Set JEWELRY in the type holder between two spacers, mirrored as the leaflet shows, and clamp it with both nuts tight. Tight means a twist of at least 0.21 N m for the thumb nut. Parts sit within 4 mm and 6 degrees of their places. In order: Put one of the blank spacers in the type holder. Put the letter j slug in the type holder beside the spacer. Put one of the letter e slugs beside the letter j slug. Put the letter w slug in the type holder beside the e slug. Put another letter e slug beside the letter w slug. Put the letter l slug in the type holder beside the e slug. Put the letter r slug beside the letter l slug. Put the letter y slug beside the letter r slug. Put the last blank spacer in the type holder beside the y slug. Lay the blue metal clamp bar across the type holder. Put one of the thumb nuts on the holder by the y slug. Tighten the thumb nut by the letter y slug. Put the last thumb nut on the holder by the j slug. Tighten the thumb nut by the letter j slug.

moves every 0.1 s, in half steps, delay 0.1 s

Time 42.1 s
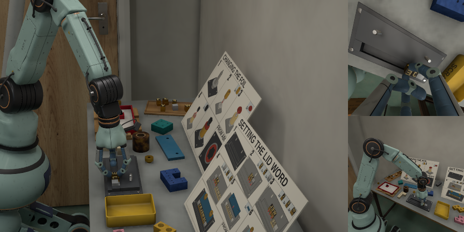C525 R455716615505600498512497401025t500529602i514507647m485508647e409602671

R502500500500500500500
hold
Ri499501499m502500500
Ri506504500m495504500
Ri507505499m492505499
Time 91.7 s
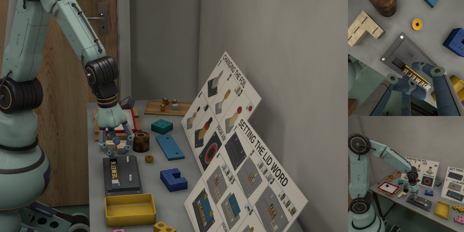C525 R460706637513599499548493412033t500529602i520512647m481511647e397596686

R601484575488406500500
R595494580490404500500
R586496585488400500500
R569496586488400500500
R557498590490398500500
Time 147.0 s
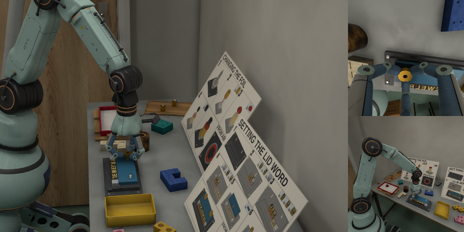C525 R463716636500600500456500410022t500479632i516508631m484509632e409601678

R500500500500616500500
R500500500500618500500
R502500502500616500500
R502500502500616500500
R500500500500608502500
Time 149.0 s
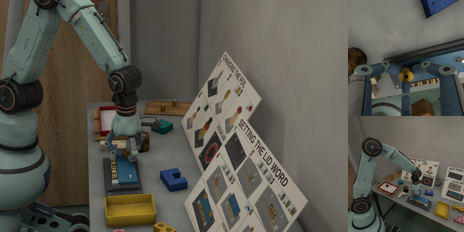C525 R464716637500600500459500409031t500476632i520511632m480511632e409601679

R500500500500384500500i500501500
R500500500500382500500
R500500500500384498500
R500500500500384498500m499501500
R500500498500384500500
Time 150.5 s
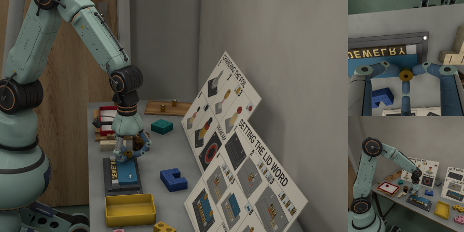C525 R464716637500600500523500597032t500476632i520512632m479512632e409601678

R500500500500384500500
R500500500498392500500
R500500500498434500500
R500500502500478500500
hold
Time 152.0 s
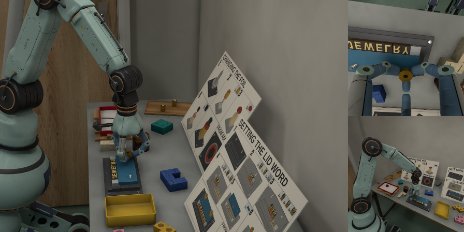C525 R464716637500600500556500583023t500480632i517509632m484510632e409601678

R500500500500616502500
R500498500500616500500
R500498500500618500500
R500498500502618500500
R500498500502616500500
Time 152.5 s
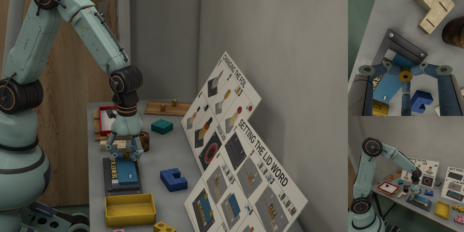C525 R464717637500600500600500497022t500480632i516509632m484510632e409601678

R500500500500616500500
R500498502500614500500
R500498502500616500500
R500500502500618500500
R500498502500616500500
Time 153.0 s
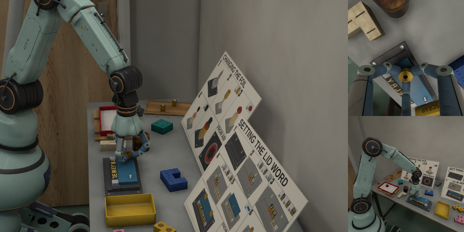C525 R464717637500600500542500409022t500480632i516509632m484510632e409601678

R500498502502616500500
R502498502502618500500
R502498502500616502500
R502498502500616502500
R502498502500616500500
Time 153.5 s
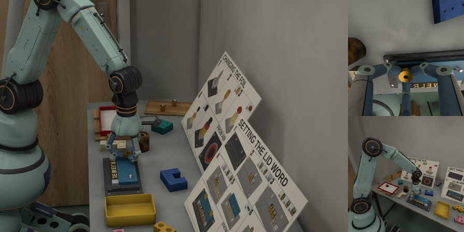C525 R464717637500600500437500422022t500480632i516510632m484510632e409601678

R502498500500616500500
R502498500500616502500
R502498500500616502500
R502498500500608500500
R502498500500566500500
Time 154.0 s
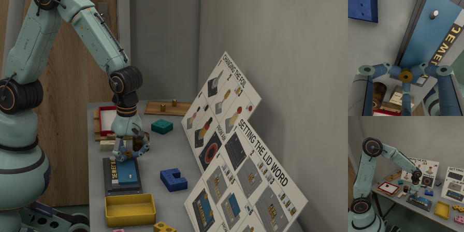C525 R464717637500600500402500520022t500481632i516510632m484510632e409601678

hold
hold
R502498500498500500500
hold
hold
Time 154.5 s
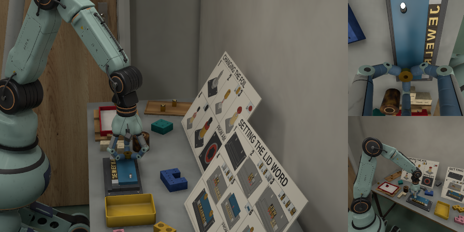C525 R464717637500600500408500540022t500480632i516509632m484510632e409601679

R502498500500496500500t500505497i491496494m508495495
R502498500500486500500t500502499i497498498m503498498
R502498500500452500500t500499500i501500500m499500500
R502498500500416500500t500497500i503501500m498502500
R502500500500396500500t500496500m497502500
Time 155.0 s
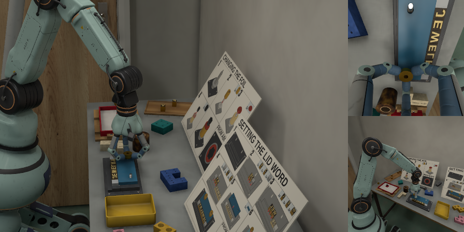C525 R464717637500600500401500515025t500479632i517511633m483510633e409601679

R500500500500388500500
R500500500500386498500t500499500
R500500500500386498500i501500500
R500500500500384500500m499500500
R500500500500384500500
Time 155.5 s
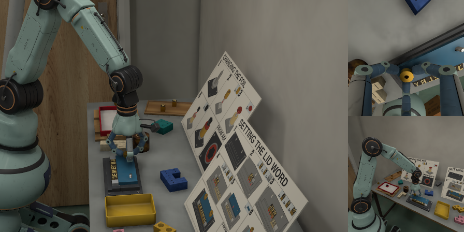C525 R464716637500600500440500420030t500476632i520511632m480512632e409601679

R500500500500382500500t500500501
R498500500500384500500
R500500500500384500500i501501500
R500500500500384500500
R500502500500384500500
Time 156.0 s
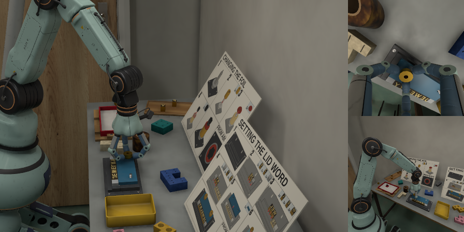C525 R464716637500600500546500411031t500476633i520512633m480512633e409601679

R500502500500384498500
R500500500500384498500
R500498498500384500500
R500500498500386500500
R500500500500384500500
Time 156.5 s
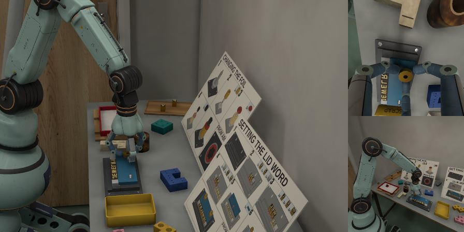C525 R464716637500600500600500501032t500476633i521512633m480512633e409601678

R500500502498384500500
R500500500498384500500
R500500500500384500500
R500500500500386500500
R500500500500386498500
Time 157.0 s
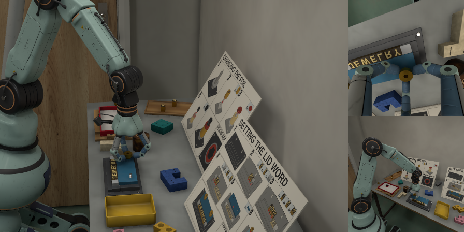C525 R464717637500600500543500590032t500476633i521512633m480512633e409601678

R500500500500384498500
R500500500500382500500
R500500500498392500500
R500500500500432500500
R500500500500478500500
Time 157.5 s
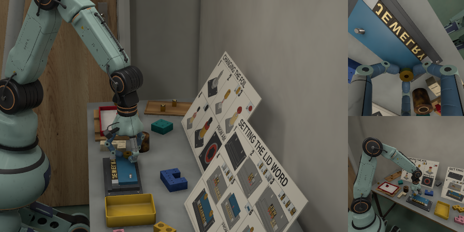C525 R464717637500600500442500582032t500476633i521512633m480512633e409601678

hold
hold
R500500500500504500500t500505500i496497500m504497500
R500500500500514500500
R500500500500548500500t500505500i496497500m504498500
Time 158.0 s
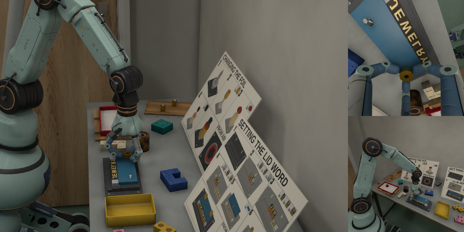C525 R464717637500600500443500582027t500479633i519511633m481511633e409601678

R500500500500584500500t500499500i499500500m501500500
R500500500500604500500t500502498i494498497m504497497
R500500500500612500500t500506496i490496494m508494494
R500500500500614500500t500508494i487494491m511493492
R500500500502616500500t500508495i489494492
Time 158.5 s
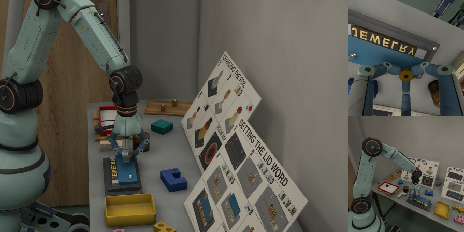C525 R464717637500600500536500593022t500481632i517509632m484509632e409601679

R502498500502618500500i489495493
R502498500500616502500t500507496m510494494
R500498500500616502500
R500498502500616500500
R502498502500616500500
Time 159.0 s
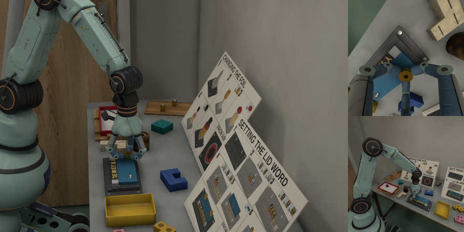C525 R464717637500600500600500509022t500481632i517509632m484509632e409601678

R502498500500618500500
R502498500500616500500
R502498500502614500500
R502498500502616500500
R502498500500616500500
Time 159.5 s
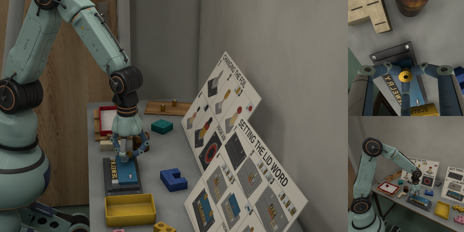C525 R464717637500600500552501415022t500481632i516509632m484509632e410601678

R502498502500616500500i491495494m510494493
R502498500500616500500
R502498500500616500500
R502498500500618500500
R502498500500616502500
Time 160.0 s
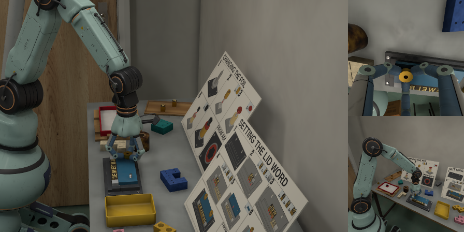C525 R464717637500600500456500410022t500481632i516510632m483509632e409601678

R502498500500616502500
R502498500500616500500
R502498500500616500500
R502498500500616500500
R502498500500608502500
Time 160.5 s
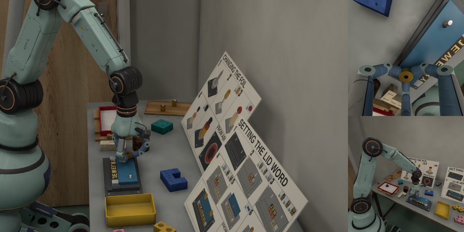C525 R464717637500600500400500499022t500481632i517510632m484509632e409601678

R502498500500568502500
R502498500500524500500
hold
hold
R502498500498494500500t500503498i495497497m505496497
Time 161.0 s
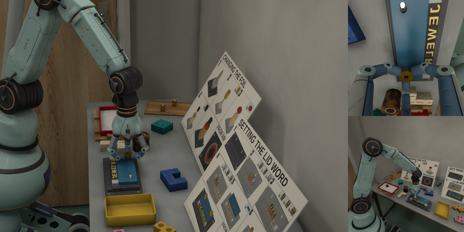C525 R464717637500600501409500541022t500481632i517510632m484509632e410601678

R502498500498486500500t500499500i499500500m501500500
R502498500500452500500t500498500i502501500m498501500
R500498498500416500500t500497500i503501500m497502500
R500500498500396500500
R500500500500388500500t500498500
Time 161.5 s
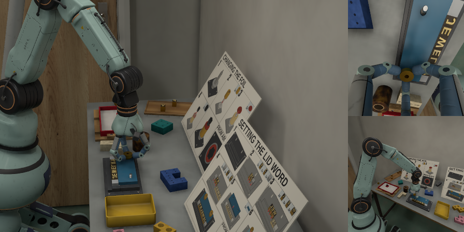C525 R464717637500600500400500496028t500478632i520511632m481510632e409601678

R500502500500384500500
R500500500500384500500
R500500500500384498500
R500500500500384498500
R500500500500384500500
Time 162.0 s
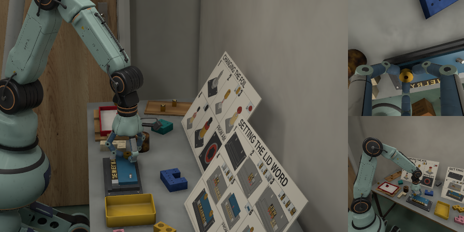C525 R464717637500600500459500409030t500477632i520511632m480511632e409601678

R500500500500384500500
R500500500500384500500
R500500500500386500500
R500500500500384500500t500499500m499500500
R500500500500382498500t500499501
